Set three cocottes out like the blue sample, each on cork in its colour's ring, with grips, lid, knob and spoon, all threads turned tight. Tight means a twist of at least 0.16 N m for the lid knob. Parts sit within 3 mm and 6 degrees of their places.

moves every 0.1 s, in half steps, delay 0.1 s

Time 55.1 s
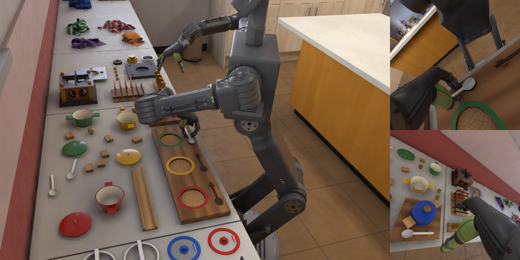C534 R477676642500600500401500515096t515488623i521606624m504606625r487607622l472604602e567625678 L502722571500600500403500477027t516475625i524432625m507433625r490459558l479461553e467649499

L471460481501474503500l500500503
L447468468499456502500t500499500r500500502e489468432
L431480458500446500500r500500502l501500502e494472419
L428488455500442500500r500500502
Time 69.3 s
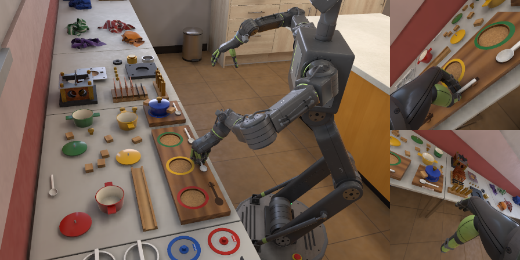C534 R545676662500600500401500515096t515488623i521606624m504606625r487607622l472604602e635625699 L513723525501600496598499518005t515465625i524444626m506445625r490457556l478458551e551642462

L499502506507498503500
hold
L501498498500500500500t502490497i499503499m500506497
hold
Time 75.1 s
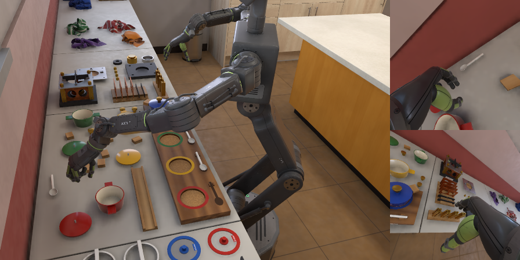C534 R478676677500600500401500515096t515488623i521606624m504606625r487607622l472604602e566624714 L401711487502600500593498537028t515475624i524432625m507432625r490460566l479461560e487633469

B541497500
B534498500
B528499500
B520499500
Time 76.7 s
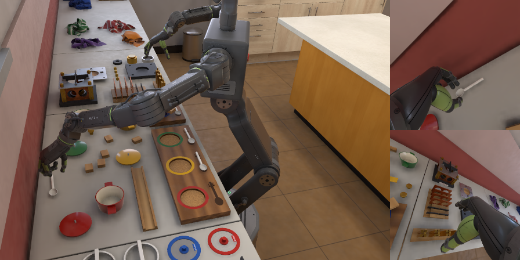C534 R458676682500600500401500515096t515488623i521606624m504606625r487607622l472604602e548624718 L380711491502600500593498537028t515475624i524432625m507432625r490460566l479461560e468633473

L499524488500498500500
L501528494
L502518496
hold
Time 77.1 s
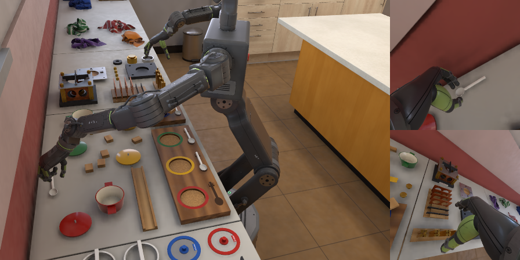C534 R458676682500600500401500515096t515488623i521606624m504606625r487607622l472604602e548625718 L380716489502600501592498538028t515475624i524432625m507432625r490460566l479461560e468635474

hold
hold
hold
hold
L502498501
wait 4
L502498501
hold
hold
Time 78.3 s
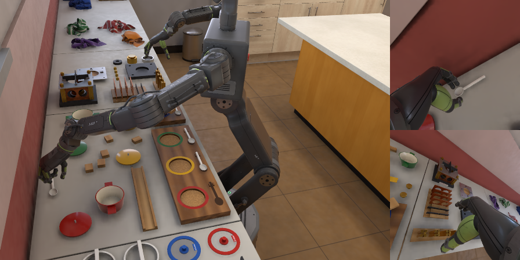C534 R458676682500600500401500515096t515488623i521606624m504606625r487607622l472604602e548625718 L380717489502600500592498538028t515475624i524432625m507432625r490460566l479461560e467635474

L491512509
L481526518500502500500
L475538522500504500500
L477544518
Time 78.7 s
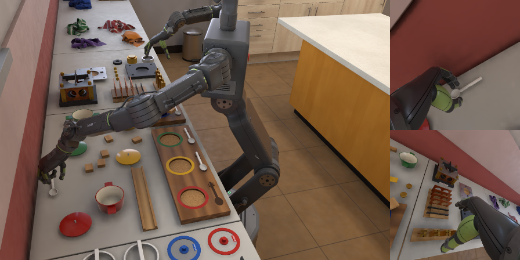C534 R458676682500600500401500515096t515488623i521606624m504606625r487607622l472604602e548625718 L377721492502600500593498537028t515475624i524432625m507432625r490460566l479461560e465637477

L488540512
L498528504
L503512499
R503498499 L503504499
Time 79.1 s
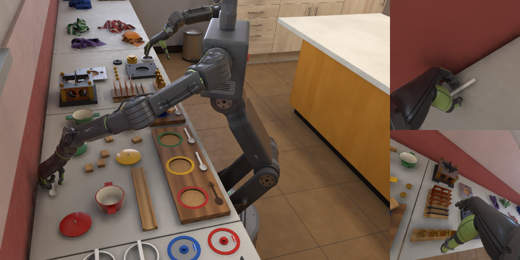C534 R458676682500600500401500515096t515488623i521606624m504606625r487607622l472604602e548624718 L374729494502600501593498537027t515475624i524432625m507433625r490460566l479461560e461643484

hold
Li499500501
Lt500496501i500503501m500504501
Lt500496500
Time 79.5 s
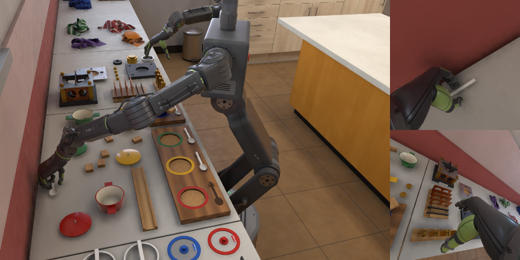C534 R458676682500600500401500515096t515488623i521606624m504606625r487607622l472604602e547625718 L374729494501600501593499537026t515474624i524434625m507433625r490460566l479461560e461643484

Lt500495500i500505500m500505500
Lt500495500i500506500m500506500
L506504501t500496500i500506500m500506500
Lt500496500i500506500m500506500
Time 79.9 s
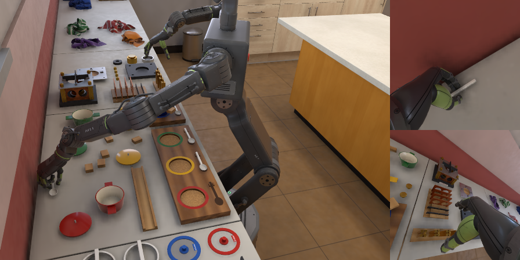C534 R458676682500600500401500515096t515488623i521606624m504606625r487607622l472604602e547625718 L374729494501600501593499537015t515469624i524437626m507440626r490460566l479461560e461643484

Lt500495500i500507500m500506500
Li500507500m500506500
Lt500500499i500508499m500501499
Lt500496499i499503499m499503499
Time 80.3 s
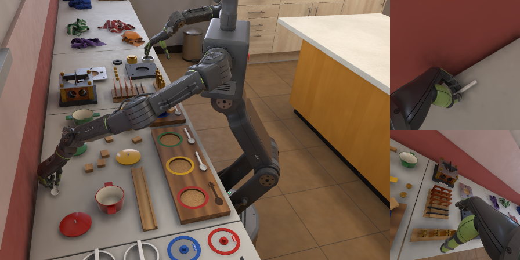C534 R458676682500600500401500515096t515488623i521606624m504606625r487607622l472604602e547625718 L374729494501600500593499537006t515466625i524444626m507445626r490460566l479461560e461643484

Lt501491497i499503498m499504498r500500498l500499498
Lt501488497m499505498r500500497l501500497
Lr500500497l501499497
Li499504499r500500497l501499497
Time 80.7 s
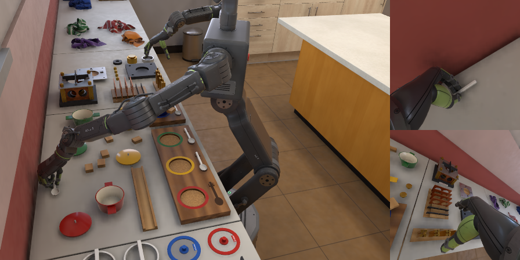C534 R458676682500600500401500515096t515488623i521606624m504606625r487607622l472604602e548625718 L374729494501600501593499537005t515465624i524445626m506445626r490460563l479461557e461643484

L504500500501502498500m500505498r500500497
L510486502501504498500t501491497r500500497l500500498
L518470508500508500500e510474478
L540460524500524500500i499505498r500499497l500500498
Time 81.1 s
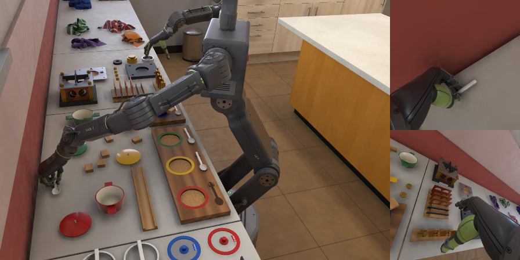C534 R457676682500600500401500515096t515488623i521606624m504606625r487607622l472604602e548624718 L375726495502600501594498533005t515465624i524444626m506445626r490460560l479460554e462641481

L567460541500542500500
L585464551502554501500r500499498l500499498
L593466557502558501500
L594468559500560500500r499499499
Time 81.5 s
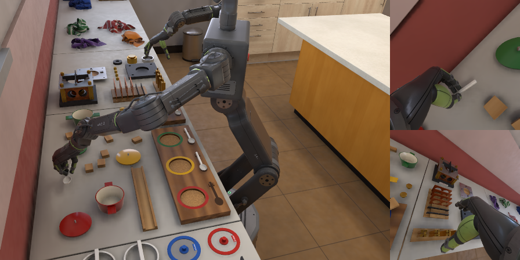C534 R458676682500600500401500515096t515488623i521606624m504606625r487607622l472604602e548624718 L392719505501600500600499498005t515465624i524445626m506445626r490459557l478459552e474634469

L592470558501560498500
L589470557503558499500t500491497r500499499l500499499
L585472555502556501500
L569478546502546501500
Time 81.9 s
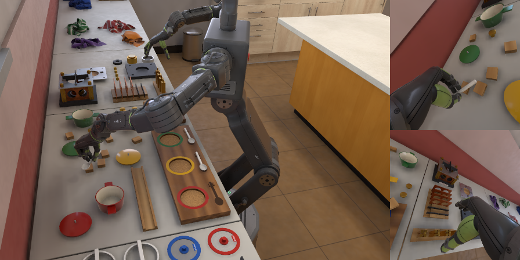C534 R458676682500600500401500515096t515488623i521606624m504606625r487607622l472604602e547624718 L411713517500600500590500456005t515465624i524445626m506445626r490458556l478458551e484630462

L552484532501534498500
L529490517501518498500
hold
hold
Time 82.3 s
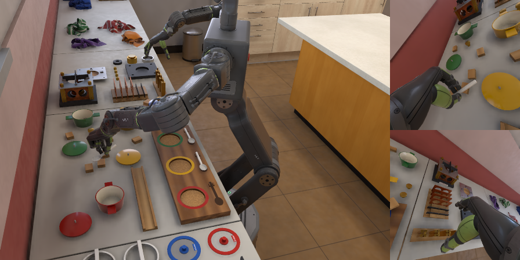C534 R458676682500600500401500515096t515488623i521606624m504606625r487607622l472604602e547624718 L418711522500600500582499442005t515465624i524445626m506445626r490458556l478458551e486629460

hold
hold
hold
B499499505
B497498515
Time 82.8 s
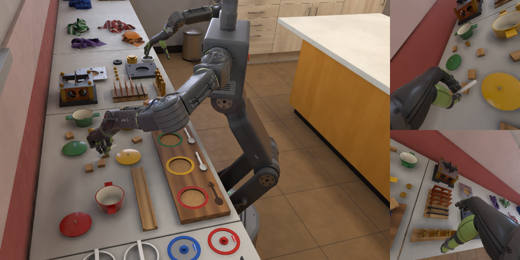C534 R457676682500600500401500515096t515488623i521606624m504606625r487607622l472604602e547624718 L418711522501600500582499443005t515465624i524445626m506445626r490458556l478458551e487629460

B494497527
B492495537
B490493546
B489492554
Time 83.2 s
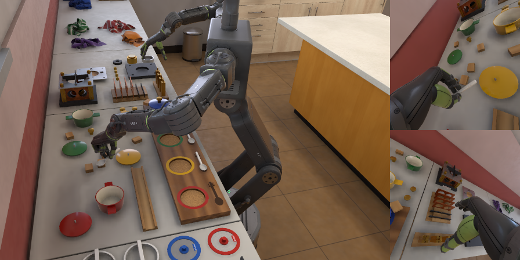C534 R453676676500600500400500508096t515488623i521606624m504606625r487607622l472604602e540624719 L425711514501600500586499449005t515465624i524445626m506445626r490458556l478458551e498629458

B488492561
B486491568
B485490573
B485489576
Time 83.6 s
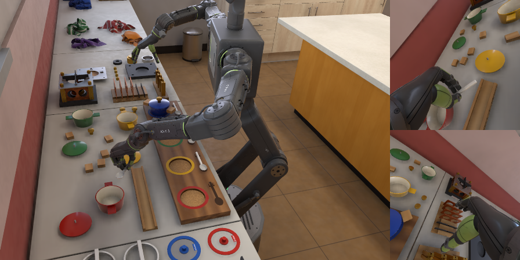C534 R442676659500600500401500487096t515488623i521606624m504606625r487607622l472604602e515624719 L449711495501600500595499468005t515465624i524445626m506445626r490458556l478458551e537629455

Li499504499m500506497r499499499 B485489577
B484489578
B484489577
B485489575
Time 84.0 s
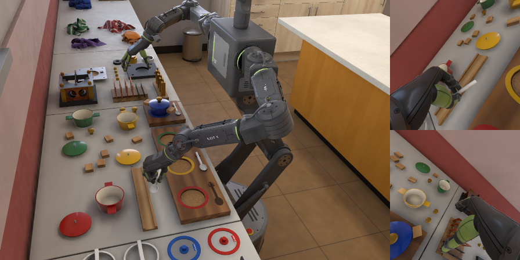C534 R434676638500600500407500464096t515488623i521606624m504606625r487607622l472604602e491624713 L480711479501600500600499491005t515465624i524445626m507445626r490457556l478458551e575629462

B486490570
B487491565
B488492558
B490493549
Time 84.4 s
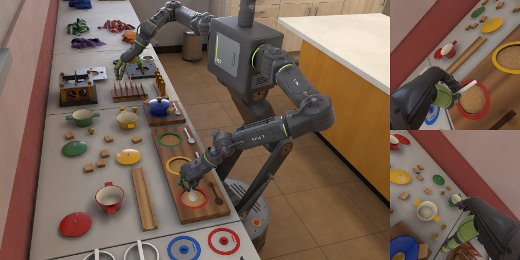C534 R432676618500600500416500445096t515488623i521606624m504606625r487607622l472604602e472624704 L509710473500600500599500512005t515465624i524445626m507446626r490457556l478458551e604629475

B492494540
B494496531
B496498521
B498499510
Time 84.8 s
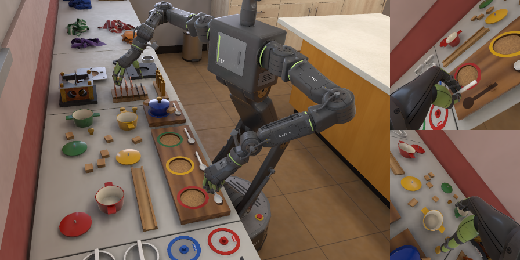C534 R432676607500600500423500436096t515488623i521606624m504606625r487607622l472604602e463624698 L526710472500600500597500523005t515465624i524445626m507446626r490457556l478458551e618629483

hold
hold
hold
hold
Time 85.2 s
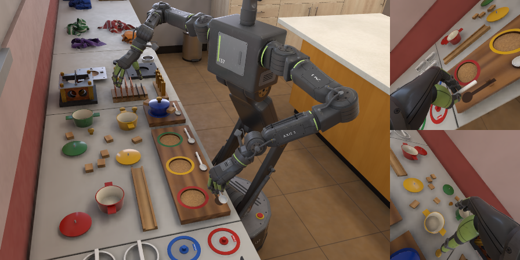C534 R432676606500600500424500435096t515488623i521606624m504606625r487607622l472604602e463624698 L527711471500600501597499524005t515465624i524445626m507446626r490457556l478458551e618629483

hold
L515502500500498500500
L525510498499494502500
L522522499
